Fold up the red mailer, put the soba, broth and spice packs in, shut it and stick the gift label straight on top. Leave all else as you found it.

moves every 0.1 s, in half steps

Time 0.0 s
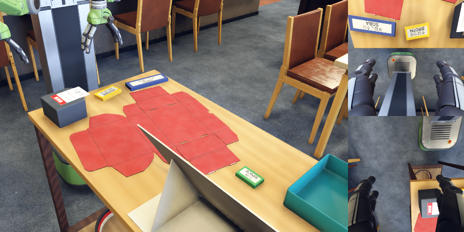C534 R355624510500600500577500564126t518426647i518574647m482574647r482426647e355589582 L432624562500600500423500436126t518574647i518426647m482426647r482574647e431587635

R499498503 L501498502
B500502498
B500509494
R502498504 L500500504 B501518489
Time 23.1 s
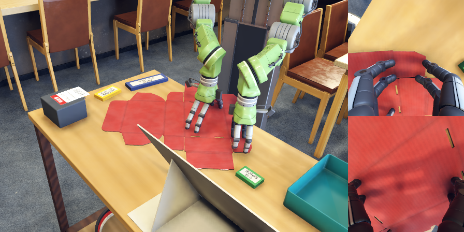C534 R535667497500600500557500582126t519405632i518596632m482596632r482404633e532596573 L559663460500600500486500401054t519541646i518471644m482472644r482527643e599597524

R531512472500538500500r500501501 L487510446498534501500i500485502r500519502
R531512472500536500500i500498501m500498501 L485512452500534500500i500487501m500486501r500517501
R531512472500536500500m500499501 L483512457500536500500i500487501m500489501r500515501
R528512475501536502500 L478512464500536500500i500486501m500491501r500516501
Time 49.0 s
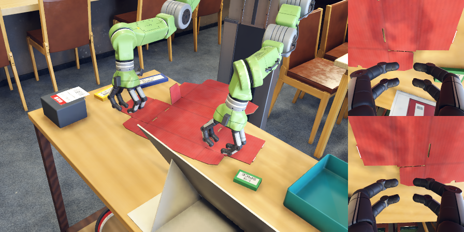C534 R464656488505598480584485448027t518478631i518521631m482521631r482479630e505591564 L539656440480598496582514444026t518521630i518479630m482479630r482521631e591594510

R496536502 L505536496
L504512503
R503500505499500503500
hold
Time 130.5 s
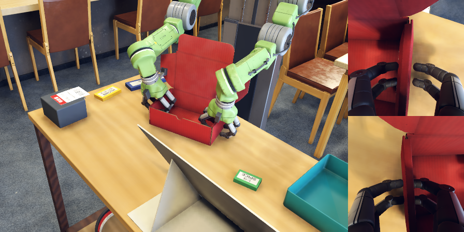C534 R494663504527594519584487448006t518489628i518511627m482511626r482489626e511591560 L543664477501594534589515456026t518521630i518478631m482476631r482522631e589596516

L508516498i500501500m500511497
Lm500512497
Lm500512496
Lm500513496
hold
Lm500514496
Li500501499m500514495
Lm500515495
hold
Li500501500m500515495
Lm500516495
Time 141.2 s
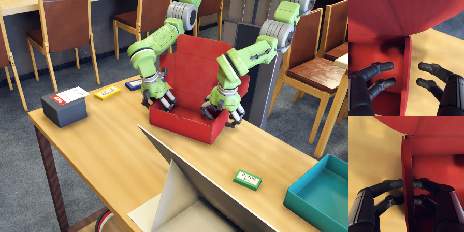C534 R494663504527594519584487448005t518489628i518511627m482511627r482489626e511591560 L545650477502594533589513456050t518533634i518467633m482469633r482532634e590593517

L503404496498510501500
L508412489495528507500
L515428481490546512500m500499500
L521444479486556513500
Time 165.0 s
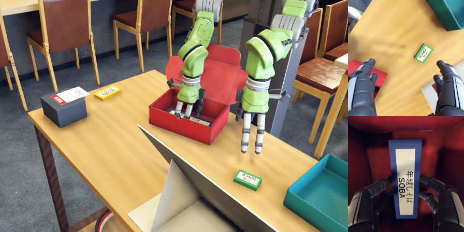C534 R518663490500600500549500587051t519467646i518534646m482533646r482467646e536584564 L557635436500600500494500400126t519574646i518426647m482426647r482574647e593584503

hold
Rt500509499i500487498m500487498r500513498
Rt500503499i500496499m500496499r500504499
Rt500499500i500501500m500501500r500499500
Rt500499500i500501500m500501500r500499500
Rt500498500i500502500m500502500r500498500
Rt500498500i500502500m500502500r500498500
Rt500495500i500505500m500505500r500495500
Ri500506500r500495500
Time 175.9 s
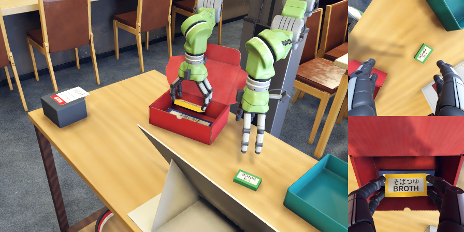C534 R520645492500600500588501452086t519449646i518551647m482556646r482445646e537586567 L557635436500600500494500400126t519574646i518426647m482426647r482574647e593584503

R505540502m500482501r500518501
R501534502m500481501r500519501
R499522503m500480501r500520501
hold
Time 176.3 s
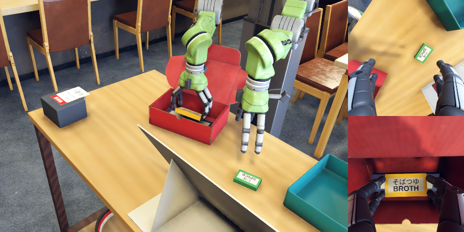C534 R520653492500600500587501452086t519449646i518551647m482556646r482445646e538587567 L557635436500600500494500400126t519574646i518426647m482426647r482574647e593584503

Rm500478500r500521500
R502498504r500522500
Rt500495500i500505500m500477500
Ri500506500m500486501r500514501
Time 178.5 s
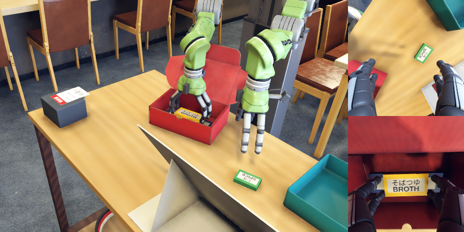C534 R519657490500600500587500452107t519439647i518562647m482556646r482444646e537587565 L557635436500600500494500400126t519574646i518426647m482426647r482574647e593584503

hold
hold
hold
R501498502t500499500i500501500m500495501r500505501 Lt500494500i500506500m500506500r500495500
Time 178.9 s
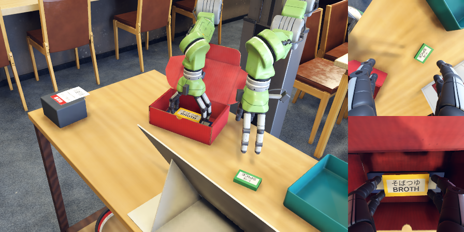C534 R519657490500600500587500452107t519439647i518562647m482556646r482444646e537587565 L557635436500600500494500400126t519574646i518426647m482426647r482574647e593584503

Rt500499500i500499500m500500501r500501500 Lt500488500i500512500m500511500r500489500
Ri500501500m500501500r500499500 Lt500488500m500511500r500489500
Rt500499500i500502500m500501500r500498500 Lt500491500i500510499m500510499r500490499
Rt500498500i500503500m500502500r500498500 Lt500494500i500511499m500510499r500489499
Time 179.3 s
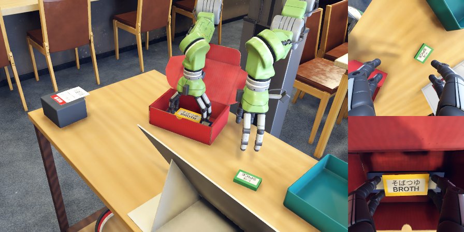C534 R519657490500600500587500452109t519438647i518563647m482558646r482443646e537586565 L557635436500600500494500400106t519560647i518439647m482439647r482561647e593584503

Rt500497500i500503500m500503500r500497500 Lt500495500i500511500m500511500r500489500
Rt500498500i500501500m500504500r500496500 Lt500495500i500512500m500512500r500488500
Rt500501500i500499500m500504500r500496500 Lt500494500i500512500m500512500r500488500
Ri500497500 Lt500493500i500505500m500505500r500495500
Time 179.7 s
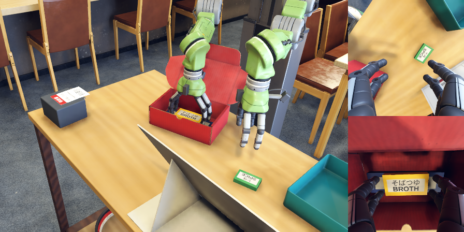C534 R519657490500600500587500452114t519436647i518565647m482562647r482439647e537586565 L557635436500600500494500400085t519554647i518453647m482453647r482547647e593584503

Ri500497500m500501500 Lt500492500i500505500m500505500r500495500
Lt500491500
Lt500501500i500506500m500506500r500494500
Lt500492500i500519498m500520498r500481498
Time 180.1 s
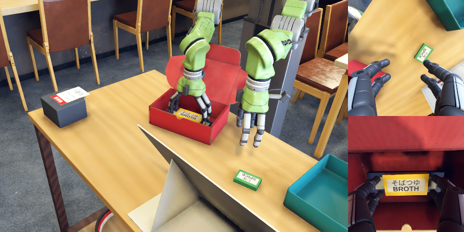C534 R519657490500600500587500452110t519437647i518563647m482563647r482438647e537586565 L557635436500600500494500400071t519545647i518457647m482457647r482543647e593584503

Lt500499500i500500501m500501500r500500501
Lt500494500i500503500m500503500r500497500
Lt500500499i500491501m500490501r500509501
Lr500506500
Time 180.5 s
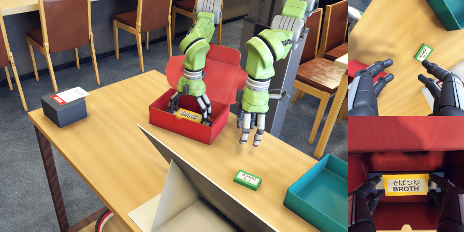C534 R519657490500600500587500452109t519437647i518562647m482563647r482438647e537586565 L557635436500600500494500400062t519541647i518463647m482464647r482537647e593584503

Lt500501500
hold
hold
R499478503 L501498497500504500500
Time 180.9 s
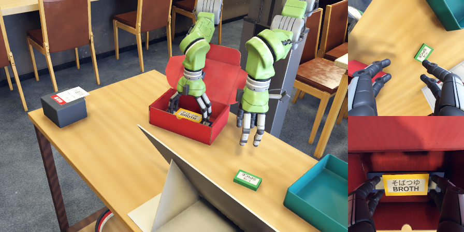C534 R519657490500600500588500452109t519437647i518562647m482563647r482438647e537586565 L557635436500600500493500400067t519542647i518459647m482458647r482542647e593584503

R499442503 L503498488500514500500
R493414512500498500500 L503498479500520500500
R479402530500492500500 L504498476498522501500
R458420554502484499500 L504498476498524501500
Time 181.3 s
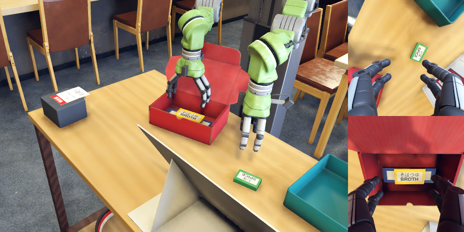C534 R516639493499600499589500455109t519437647i518562647m482563647r482438647e536585568 L557636430500600501479501402067t519542647i518459647m482458647r482542647e592582500

R434458579502476499500 L504498476500524500500
R420486595502470499500 L503498474498524501500
R416498601502470499500 L502500477498522501500
R416500601503470501500 L504504476498522501500
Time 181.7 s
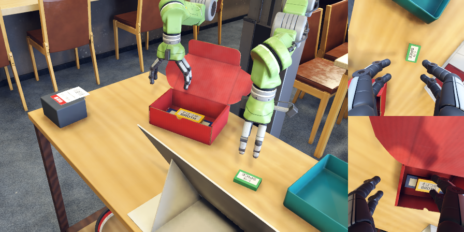C534 R499636513500600498597499475109t519437647i518562647m482563647r482438647e532588581 L558636425500600501462501407067t519542647i518459647m482458647r482542647e591579495

R418500600503468501500 L505508473498524501500
R418498600503468501500 L504514476498522501500
R416498601503470501500 L504522480500518500500
R416500601503470501500 L504526489500512500500
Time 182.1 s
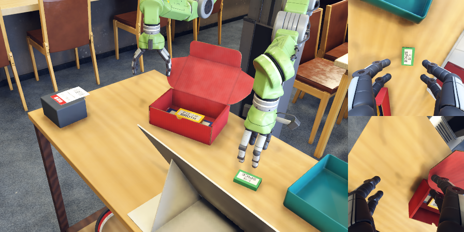C534 R481635533500600499600500497110t519437647i518563647m482563647r482438647e529588592 L559640419500600501449501414067t519542647i518459647m482458647r482542647e590577490

R416500601503468501500 L501526497498506501500
R420500600503468501500 L501526502
R422500596501472502500e479484526 L499522503e500506500
R431498583501476502500 L501520502
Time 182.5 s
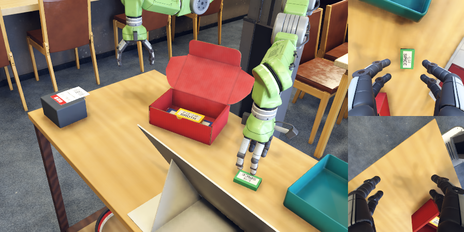C534 R464635554500600499598500519110t519437647i518563647m482563647r482438647e526587599 L558646419500600501447500415067t519542647i518459647m482458647r482542647e590578489

R446498567501480502500 L501516502
R464500544503486501500 L502514504
R484498521
R498498505501498502500
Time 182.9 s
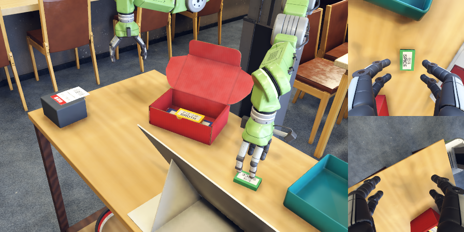C534 R458635561501600500596500527110t519437647i518563647m482563647r482438647e522585601 L558649419500600501447500415067t519542647i518459647m482458647r482542647e590579489

hold
hold
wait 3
R501500502
hold
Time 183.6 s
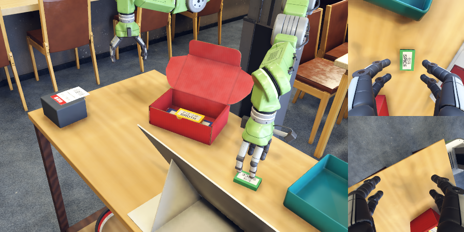C534 R458635561500600500596500528110t519437647i518563647m482563647r482438647e523585601 L558648419499600501447500415067t519542647i518459647m482458647r482542647e590579489

hold
hold
L501522502m500501500
L501544502500502500500t500493500i500509499m500509499r500491499
L502554504t500498500i500502500m500502500r500498500
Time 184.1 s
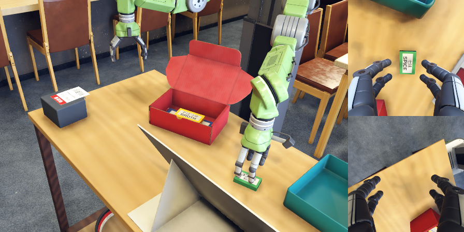C534 R458635561500600500596500528110t519437647i518563647m482563647r482438647e523585602 L559655419500600501447501415060t519539647i518462647m482462647r482538647e590579489

L501550502t500495499i500506499m500506499r500494499
L502540504t500500499i500499500m500499500r500501500
L502528504t499500500i500499500
L502514504t500501500
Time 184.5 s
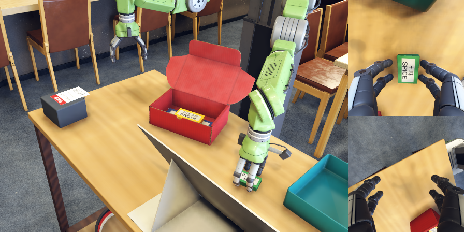C534 R458635561500600500596500528110t519437647i518563647m482563647r482438647e523585602 L559663419500600501447501415059t518538646i518463647m482463646r482538646e589580487

L501502502t500501501
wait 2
Lt500494500i500506500m500506500r500494500
Lt500489500i500511500m500511500r500489500
Lt500488500i500512500m500512500r500488500
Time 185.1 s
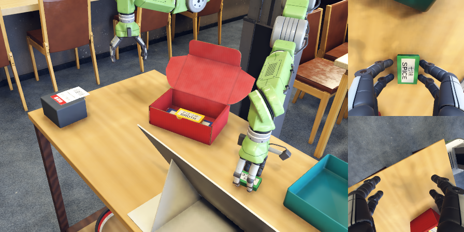C534 R458635561500600500596500528110t519437647i518563647m482563647r482438647e523585601 L559663419500600501447500415051t518533647i518466647m482467647r482534647e589580487

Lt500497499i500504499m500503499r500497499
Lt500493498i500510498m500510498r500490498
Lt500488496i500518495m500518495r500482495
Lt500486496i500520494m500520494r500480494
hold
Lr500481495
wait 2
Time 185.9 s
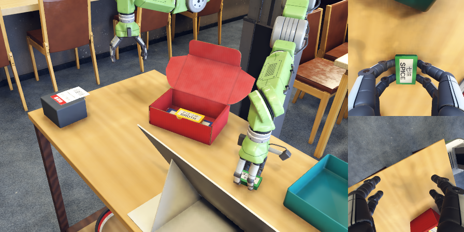C534 R458635561500600500596500528110t519437647i518563647m482563647r482438647e523585602 L559663419500600501447500415040t518528646i518472646m482472646r482528646e589580487

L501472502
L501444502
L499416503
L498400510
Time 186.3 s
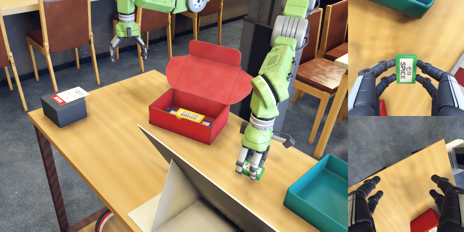C534 R458635561500600500596500528110t519437647i518563647m482563647r482438647e523585602 L558650419499600500447500415040t518528646i518472646m482472646r482528646e590580489

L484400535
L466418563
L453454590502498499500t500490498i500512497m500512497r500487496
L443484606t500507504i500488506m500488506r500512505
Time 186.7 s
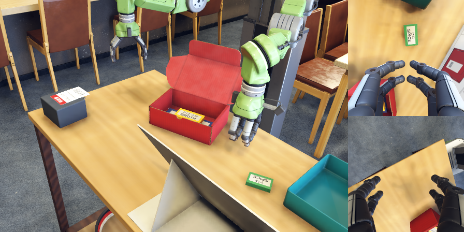C534 R458635561500600500596500528110t519437647i518563647m482563647r482438647e523585601 L551637433499600499447499415006t518513642i518491641m482492641r482509641e590581499

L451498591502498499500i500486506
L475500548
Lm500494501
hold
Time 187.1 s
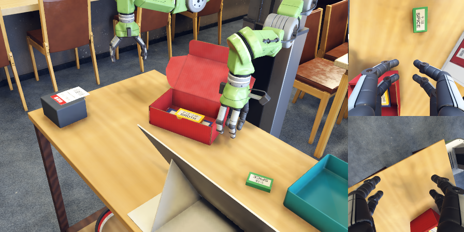C534 R458636561500600500596500528110t519437647i518563647m482563647r482438647e523585601 L546637442500600500448499415030t518523647i518477646m482477647r482524647e589584506

Lt500501500
hold
Li500499500
L514500484500496500500t500506500i500493500m500494500r500506500
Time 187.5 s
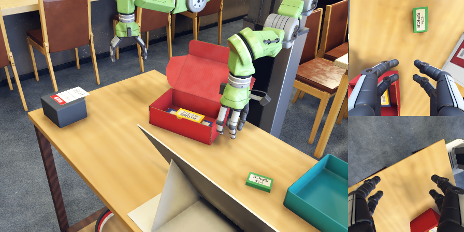C534 R458635561500600500596500528110t519437647i518563647m482563647r482438647e523585601 L546637442499600500448500415032t518524647i518476647m482476647r482524647e589584506

L533504457500492500500t500512500i500488500m500488500r500512500
L549508432500490500500t500516500i500484500m500484500r500516500
L560512417500488500500t500512500i500487500m500487500r500513500
L563522420497488499500t500507500
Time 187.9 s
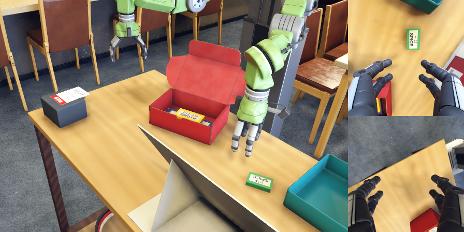C534 R458635561500600500596500528110t519437647i518563647m482563647r482438647e523585601 L557639426500600501455501411064t518540647i518460647m482460647r482540647e590581497

L561534434497490499500
L551538455
L540536474
L524526490
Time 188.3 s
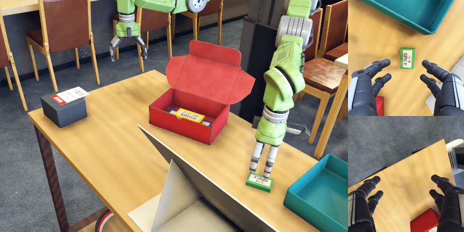C534 R458635561500600500596500528110t519437647i518563647m482563647r482438647e523585602 L567648417500600501458501409068t518542647i518458647m482458647r482541647e593580490

L510510497
hold
hold
hold
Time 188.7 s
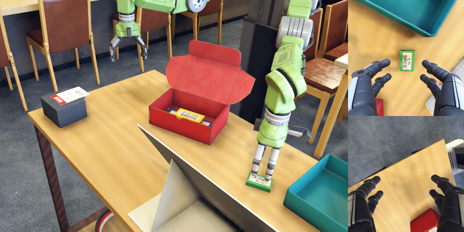C534 R458635561500600500596500528110t519437647i518563647m482563647r482438647e523585601 L567648417500600500458500409068t518542647i518458647m482458647r482541647e594581490

hold
L500522504t500496500i500504500m500504500r500497500
L500546504t500495499i500508499m500508499r500492499
L499556503t500498500i500502500m500502500r500498500
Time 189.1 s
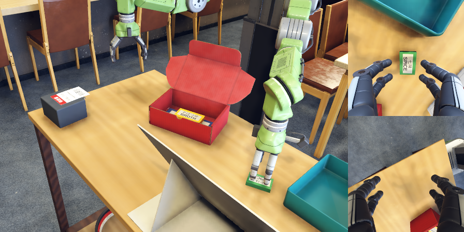C534 R458635561500600500596500528110t519437647i518563647m482563647r482438647e523585601 L567655417500600500458500409059t518538646i518463646m482463646r482537646e594582489

L500550500t500495499i500506499m500506499r500494499
L501542502t500500501i500499500m500498500r500501500
L502530504r500501500
L502514504t500502500
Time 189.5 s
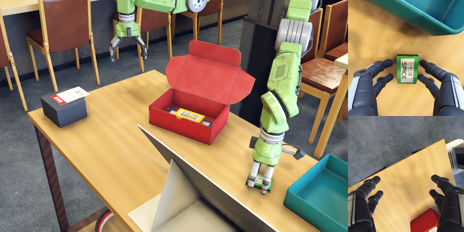C534 R458635561500600500596500528110t519437647i518563647m482563647r482438647e523585602 L567663417500600500458500409058t518537647i518463646m482463646r482537646e593582488

L502504504
hold
Lr500502500
Lt500497500i500502500m500502500r500498500
Lt500492500i500508500m500508500r500492500
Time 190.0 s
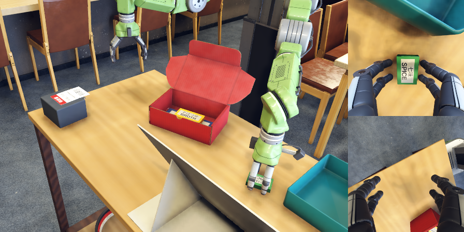C534 R458635561500600500596500528110t519437647i518563647m482563647r482438647e523585601 L567663417500600500458500409057t518536646i518463646m482463646r482537646e593582488

Lt500488500i500512500m500512500r500488500
Lt500488500i500512500m500512500r500488500
Lt500499500i500502500m500502500r500498500
Lt500494498i500511498m500509498r500491498
Lt500487496i500520494m500518495r500482495
Lt500483494i500525491m500523492r500476492
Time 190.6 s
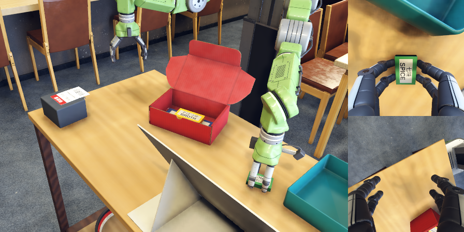C534 R458635561500600500596500528110t519437647i518563647m482563647r482438647e523585601 L567663417500600500458500409040t518528646i518471646m482472646r482529646e593582488

Lt500484495i500524492m500522493
hold
hold
L502480504
L502460504
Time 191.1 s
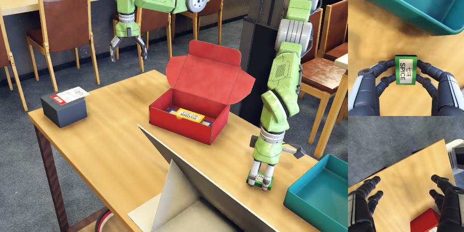C534 R458635561500600500596500528110t519437647i518563647m482563647r482438647e523585601 L567661417500600500458500409040t518527646i518472646m482472646r482528646e593582488

L501438502
L500424504
L494408510
L485406523
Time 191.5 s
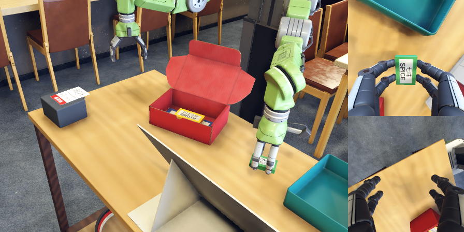C534 R458635561500600500596500528110t519437647i518563647m482563647r482438647e523585601 L566644418500600499458499409040t518527646i518472646m482472646r482528646e594582491

L468428549
L452456575502502499500
L443482588502504499500
L440494592
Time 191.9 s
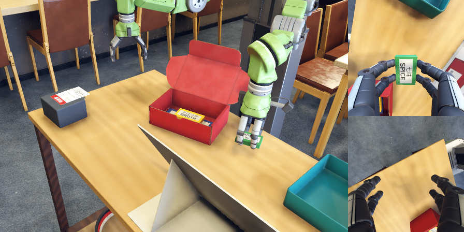C534 R458635561500600500596500528110t519437647i518563647m482563647r482438647e523585601 L556637434500600499457499410040t518527646i518472646m482472646r482528646e592584501

L441502593502502499500
L440502592503504501500
L442504591
L442502591
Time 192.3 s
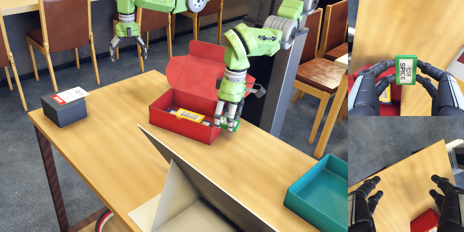C534 R458635561500600500596500528110t519437647i518563647m482563647r482438647e523585601 L543637453500600499455499411040t518527646i518472646m482472646r482528646e591588512

L441502593502502499500
L441502593502504499500
L443504593
L443502588501502502500
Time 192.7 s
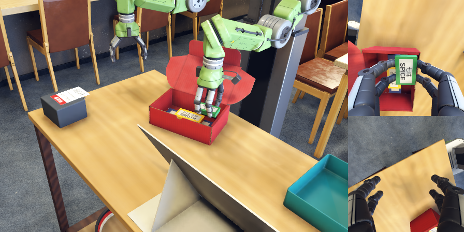C534 R458635561500600500596500528110t519437647i518563647m482563647r482438647e523585601 L530638473501600499453500412040t518527646i518472646m482472646r482528646e589590521

L447502584501504502500
L452502575
L462502563
L470500548
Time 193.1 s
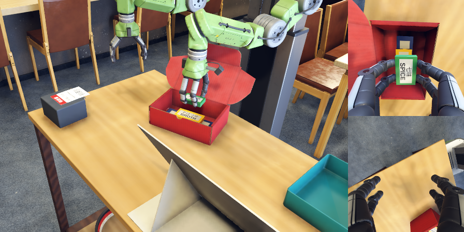C534 R458636561500600500596500528110t519437647i518563647m482563647r482438647e523585601 L521639487500600499452499412040t518527646i518472646m482472646r482528646e586591526

L485498528
hold
hold
hold
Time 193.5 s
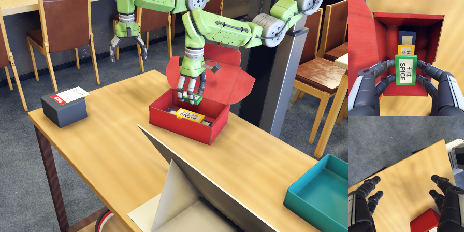C534 R458636561500600500596500528110t519437647i518563647m482563647r482438647e523585601 L519638490500600500452500412040t518527646i518472646m482472646r482528646e585591527

L503500501500502500500
L501504502
L501524502500498500500
L501548502
